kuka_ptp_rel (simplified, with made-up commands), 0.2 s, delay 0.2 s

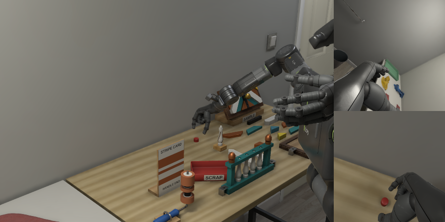R joints 30 98 -66 96 -133 24 -83, 374 -615 71, 27 21 -94, 60 -80 0, 38, tips 15 10 125, 15 83 126, 7 44 74, -10 40 66, -21 39 59. L joints 74 123 -21 125 94 -57 129, 292 431 627, 90 -43 -9, -40 -90 18, 96, tips 15 12 123, 21 -106 124, 4 -106 125, -13 -107 122, -28 -104 102. Torso joints 366. Base. Camera 549 1321 942, -1 -93 -37, -100 1 0

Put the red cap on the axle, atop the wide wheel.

R: PTP_REL {A1 -0.56, A2 -2.33, A3 0.25, A4 -3.44, A5 0.93, A6 -1.07, A7 -2.02}
R: GRIP(32.1)
R: SET_index({index_x 0.0, index_y -1.0, index_z 0.0})
